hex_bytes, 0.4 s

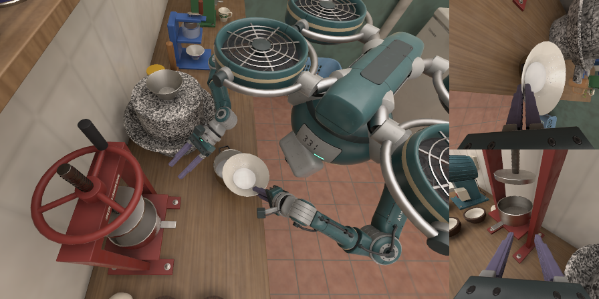R -121 642 309, -67 50 -55, -63 0 78, 45. L 155 739 275, -35 77 53, -32 -64 70, 4. Camera 882, 5 85 52, 100 -5 0

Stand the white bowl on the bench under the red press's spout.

8008008008008008006EA8217507157ED859790FEF
